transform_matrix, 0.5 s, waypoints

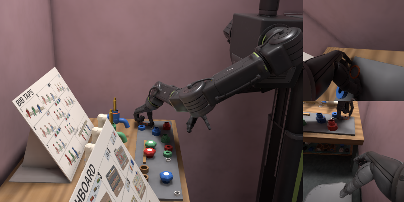R 207 -198 -25, -3 54 -84, 84 -44 -31, 81, tips 13 -10 103, 18 89 104, 3 90 105, -11 90 102, -24 88 86. L 461 -189 6, 0 0 -100, -77 64 0, 30, tips 12 -10 91, 13 -69 91, 5 -37 62, -8 -34 55, -18 -32 50. Camera 573 1100 570, -11 -94 -33, -99 10 3
right matrix: 0.542 0.840 -0.027 0.207 0.715 -0.444 0.540 -0.198 0.441 -0.312 -0.841 -0.025; gripper: 0.081; thumb: 0.013 -0.010 0.103; index: 0.018 0.089 0.104; middle: 0.003 0.090 0.105; ring: -0.011 0.090 0.102; little: -0.024 0.088 0.086
left matrix: -0.642 -0.767 -0.002 0.461 -0.767 0.642 0.000 -0.189 0.001 0.001 -1.000 0.006; gripper: 0.030; thumb: 0.012 -0.010 0.091; index: 0.013 -0.069 0.091; middle: 0.005 -0.037 0.062; ring: -0.008 -0.034 0.055; little: -0.018 -0.032 0.050

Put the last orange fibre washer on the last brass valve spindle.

right matrix: 0.543 0.839 -0.028 0.207 0.715 -0.445 0.539 -0.198 0.440 -0.313 -0.842 -0.025
left matrix: -0.642 -0.767 0.000 0.461 -0.767 0.642 0.000 -0.188 0.001 0.000 -1.000 0.004; gripper: 0.021; thumb: 0.013 -0.016 0.091; index: 0.013 -0.061 0.092; little: -0.017 -0.032 0.049
